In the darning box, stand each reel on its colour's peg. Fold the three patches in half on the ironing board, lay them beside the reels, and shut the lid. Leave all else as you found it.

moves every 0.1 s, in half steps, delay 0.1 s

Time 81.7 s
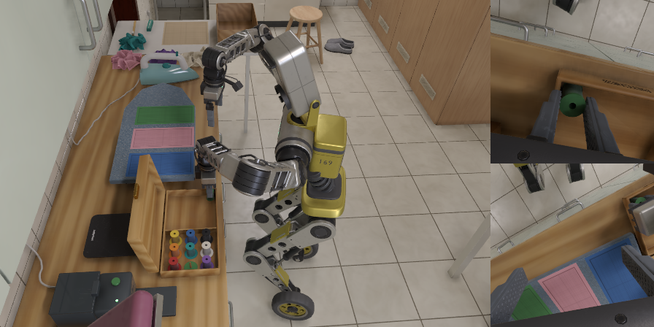C545 R477720533500600500481500402110e514678593 L473773490500600500507500400027e506691431

L500490500
L500474500
L500456500
L500448498
L497450489
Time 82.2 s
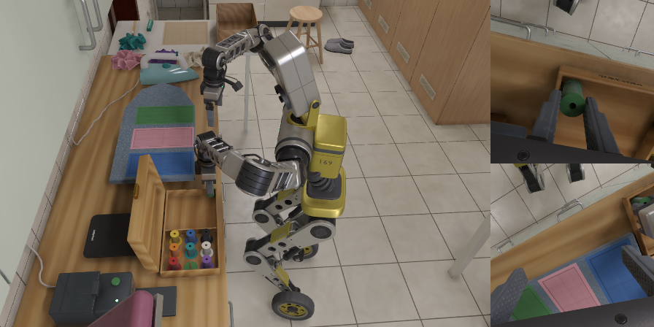C545 R477720533500600500481500402110e514678593 L473766490500600500507500400027e508690431

L496460476
L492478457
L490492442
L489500435e521546456
L488500433e521550458
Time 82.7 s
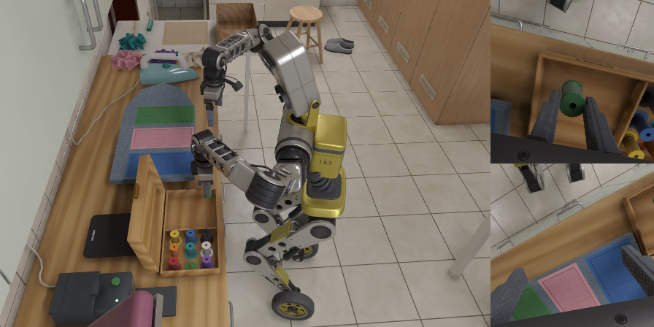C545 R477720533500600500481500402110e514678593 L471759479500600501507501400027e515694424

L488500433e522550462
L490500434
L487502435
L487502435
L488500433
